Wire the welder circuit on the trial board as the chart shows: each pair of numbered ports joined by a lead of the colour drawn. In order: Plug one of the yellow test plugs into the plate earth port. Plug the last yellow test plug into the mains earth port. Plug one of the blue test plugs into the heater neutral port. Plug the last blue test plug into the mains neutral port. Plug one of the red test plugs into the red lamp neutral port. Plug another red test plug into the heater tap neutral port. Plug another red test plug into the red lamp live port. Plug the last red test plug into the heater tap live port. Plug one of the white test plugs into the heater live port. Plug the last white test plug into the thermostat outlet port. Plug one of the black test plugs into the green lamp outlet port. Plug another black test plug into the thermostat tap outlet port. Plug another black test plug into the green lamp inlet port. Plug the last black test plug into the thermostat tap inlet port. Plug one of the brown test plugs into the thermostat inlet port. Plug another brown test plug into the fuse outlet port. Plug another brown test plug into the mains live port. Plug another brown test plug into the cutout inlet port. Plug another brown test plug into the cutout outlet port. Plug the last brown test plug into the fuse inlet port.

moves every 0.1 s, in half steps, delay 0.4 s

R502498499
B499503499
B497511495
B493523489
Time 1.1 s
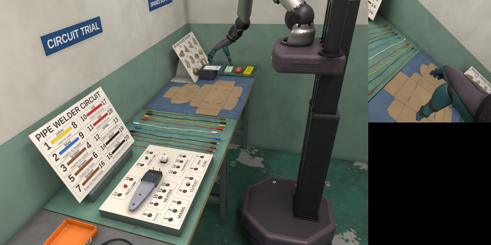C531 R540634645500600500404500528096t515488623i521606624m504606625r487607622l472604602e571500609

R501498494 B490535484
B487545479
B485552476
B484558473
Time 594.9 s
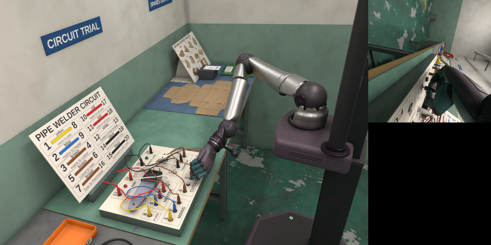C531 R492688475420560500500500400000t517535606i519556608m507545563r490543556l478541551e561609573

Rt501509495
hold
hold
hold
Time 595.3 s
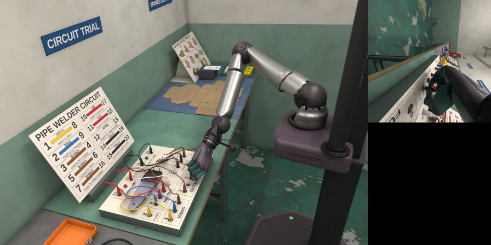C531 R492689475433574500500500400000t517535606i519556609m507545563r490543556l478541551e556594565

Rt501508496i502492495
R502498500t500502499i500499497m500499504r500498504l500500502
Rt500496501i499507499m500500506r500496506l501499503
Rt500493500i499509499m500498508r500498505l501498507
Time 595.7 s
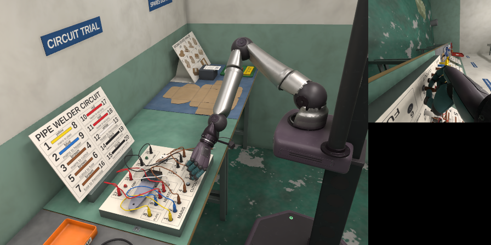C531 R492689475436577500500500400000t517535606i518556609m507545563r490543556l478541551e556593564

Rt500492501i499509501m500500505r500500504
Rt500496500i499504501r500500504
Ri500501500m499500503r500500504l500500502
Rm499500503r500500505
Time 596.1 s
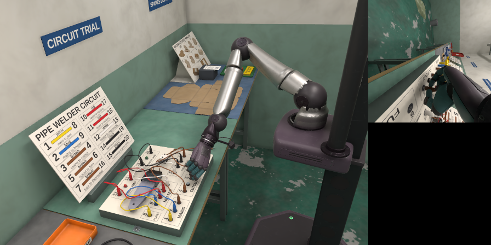C531 R492689475436577500500500400006t517532607i518562607m507544569r490540561l478540555e556593564

Rm500500504r500501505
hold
R500498498500500492500
R500494498500500477500r500500501
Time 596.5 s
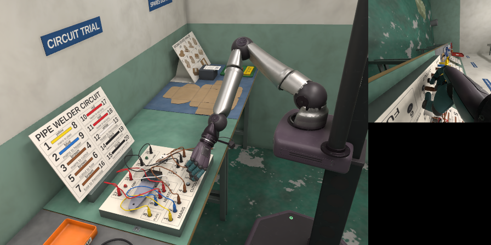C531 R492689475436577500500500400011t518528607i518566608m506543573r490540566l478539559e556593564

R498490500501500463500
R496486499501500455500
R494482499502500451500r500500499
R492480498500500451500m499501501
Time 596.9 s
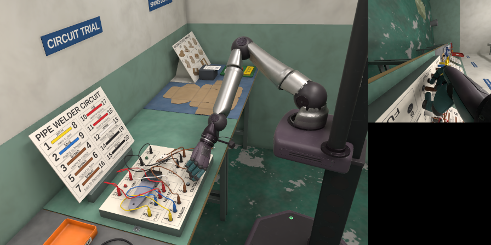C531 R492689475439579500500500400011t518528607i518566608m506543575r490541569l478539559e555590562

R492480498500502451500r500500499
R492482498500502451500m499500500r500500499e472458404
R494482499502500451500m500500499e470474414
R494484499500500451500e467492426
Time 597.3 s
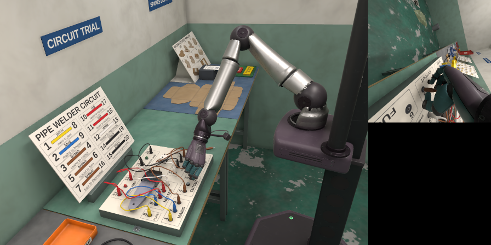C531 R492687475462592500500500400012t518528607i518566608m506544576r490540568l478539559e552574546

R496486501502500459500r500500499
hold
hold
R502496500m500499499
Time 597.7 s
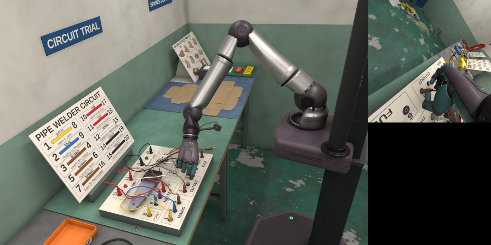C531 R492685474489599500500500400012t518528607i518566608m506544575r490540567l478539559e547569532

hold
Rm501499499
R502498500498500500500t500505500i500495500
R500498502
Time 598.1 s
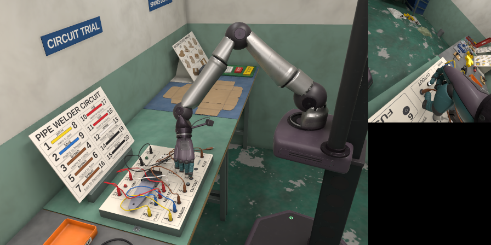C531 R492684474500600500500500400012t518528607i518566608m506544575r490540566l478539559e545570528

R495500503i500495500
Rt500502500i501495500m499501501
Ri501495500
Rt500502500i501495500
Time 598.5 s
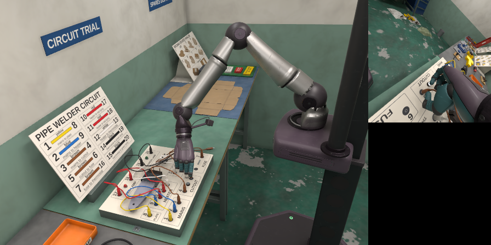C531 R492684474500600500500500400006t518532607i518562608m507543574r490540566l478539559e545570528

Rt500503500i500495500
Rt500503500i500495500
Rt500501500i500495500
R506500500t500498499i500498499
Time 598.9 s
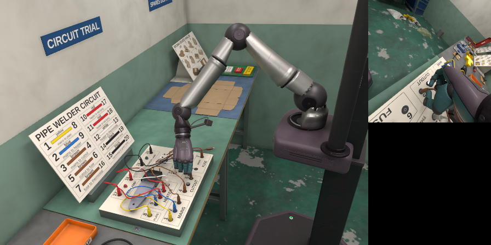C531 R491684475500600500500500400001t518534607i519556608m506544575r490540566l478539559e545570528

R510502500t500504497i501495497m500500499r500500499l501500499
R512506501t501510495i502491494m500500497r500500497l501500497
R508510502t502514493i503488492
R501512502m500500497r500500497l501500497
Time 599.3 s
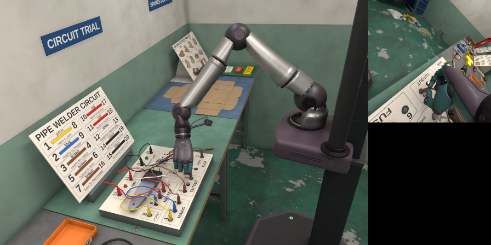C531 R491684475500600500500500400000t517535607i519553608m506544575r490540566l478539559e545570528

R498516501m500500497r500500497
R499514498m500500497r500500497l500500498
R503514497m500500497r500500497l500500498
R509514498
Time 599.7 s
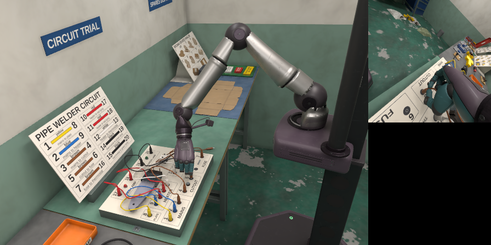C531 R492685475500600500500500400000t518536606i519552608m506544572r490540563l479539556e545571528

R512514501m500500497r500501497l500501498
R509512504
R509508506i502489493m500500497l500501498
R504508507m500500497r499501498
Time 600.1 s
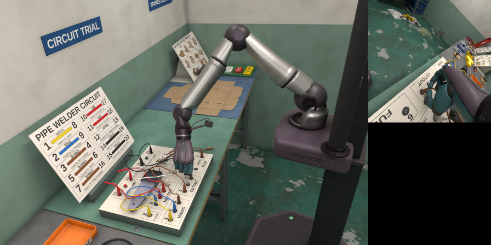C531 R492686474500600500500500400000t518535606i519552607m506544568r490540560l479539554e544571528

R502510507
R501510504
R502510500m500501499r500502499l500501499
hold
